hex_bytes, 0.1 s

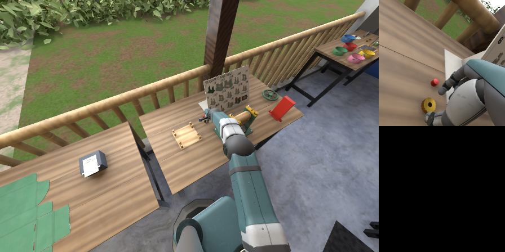R 133 828 592, 0 100 -1, -6 1 100, 23, tips 15 20 124, 15 73 125, 6 43 74. Base. Head 60 57. Camera 1628, 0 84 54, 100 0 0

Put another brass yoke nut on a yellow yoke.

80280385B800800800C3C800800800800800800800800800800800800800800
